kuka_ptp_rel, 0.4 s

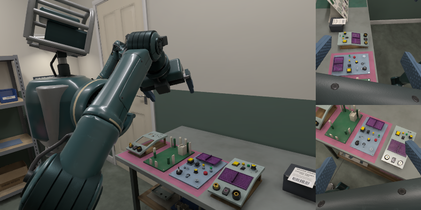R joints 103 135 -45 143 -43 76 -18, 212 -329 446, 71 32 -62, 54 -82 19, 110. L joints 81 32 -30 94 -62 87 -35, 423 65 541, -7 -90 -43, -97 17 -19, 110. Torso joints 447. Base. Camera -222 -724 547, 67 71 -22, 71 -70 -7

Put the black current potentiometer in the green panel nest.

R: PTP_REL {A1 -1.93, A2 -2.39, A3 -0.67, A4 -0.24, A5 2.24, A6 -4.50, A7 -3.36}
SET_base({forward 0.3, left 0.1, turn_left -0.01})
